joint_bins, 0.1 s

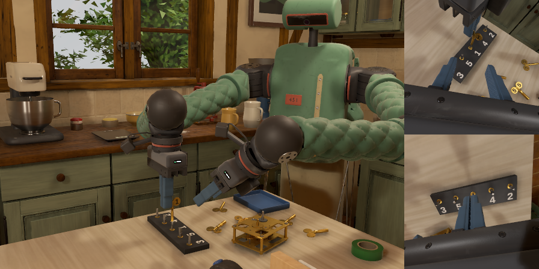R joints 75 20 -59 62 64 -105 72, 1007 -141 81, 0 0 -100, -60 -80 0, 1. L joints 80 16 -71 53 116 -77 -69, 1011 -39 114, -13 -72 -68, -98 18 0, 51. Torso joints 607. Camera 1789 287 411, -90 -40 -19, -41 91 2

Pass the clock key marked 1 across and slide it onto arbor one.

128 128 128 128 128 128 128 0 128 128 128 128 128 128 128 117 128
